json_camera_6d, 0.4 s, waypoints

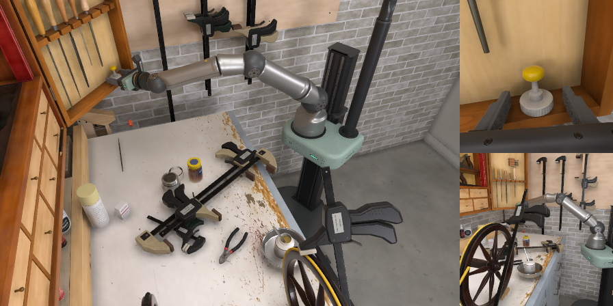R -464 -315 1341, -85 -23 46, 50 -59 63, 70. Base. Camera 1012, 0 -73 -69
{"arm": {"position": [-0.464, -0.315, 1.341], "rotation": [-0.127, -0.774, -0.621, 0.504, -0.589, 0.631], "gripper": 0.070}, "base": [0.000, 0.000, 0.000]}

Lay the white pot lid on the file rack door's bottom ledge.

{"arm": {"position": [-0.394, -0.315, 1.303], "rotation": [-0.125, -0.773, -0.622, 0.502, -0.590, 0.632], "gripper": 0.070}, "base": [0.000, 0.000, 0.000]}
